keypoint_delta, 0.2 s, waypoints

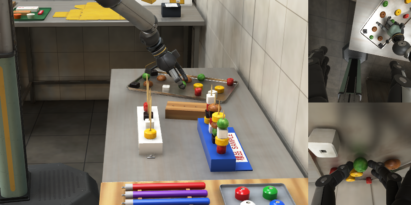R 112 691 1941, 55 84 2, -5 0 100, 28, tips 0 -21 145, 23 106 126, 0 24 148, -23 33 146. L -41 312 2143, 0 100 0, 19 0 -98, 126, tips 0 76 145, 23 -74 147, 0 -74 147, -23 -74 147. Base. Camera 717, 0 37 93, 100 0 0

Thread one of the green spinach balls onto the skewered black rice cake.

R500478496499501517500500488t500505499i500500500m500494499r500501501 L500500501500500499500500499 B500499500
